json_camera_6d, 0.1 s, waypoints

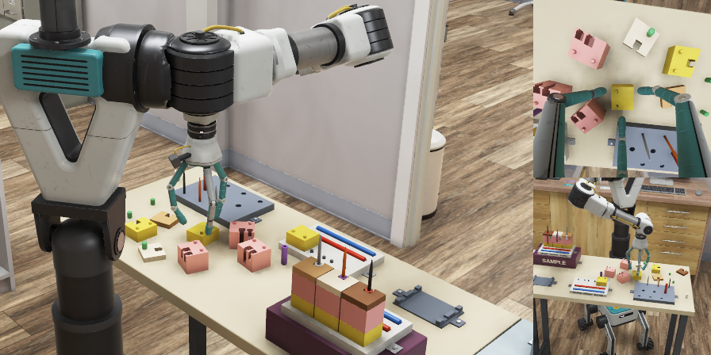R -139 95 1803, -3 91 42, -36 -40 84, 69, tips 0 -41 199, 35 20 200, -35 20 199. Base. Camera 902, 3 -90 -42
{"arm": {"position": [-0.139, 0.095, 1.803], "rotation": [-0.931, 0.132, -0.341, -0.365, -0.401, 0.840], "gripper": 0.069, "thumb": [0.000, -0.041, 0.199], "index": [0.035, 0.020, 0.200], "middle": [-0.035, 0.020, 0.199]}, "base": [0.000, 0.000, 0.000]}

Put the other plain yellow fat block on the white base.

{"arm": {"position": [-0.139, 0.110, 1.810], "rotation": [-0.931, 0.133, -0.341, -0.365, -0.401, 0.840], "gripper": 0.069, "thumb": [0.000, -0.041, 0.199], "index": [0.036, 0.020, 0.200], "middle": [-0.035, 0.021, 0.199]}, "base": [0.000, 0.000, 0.000]}
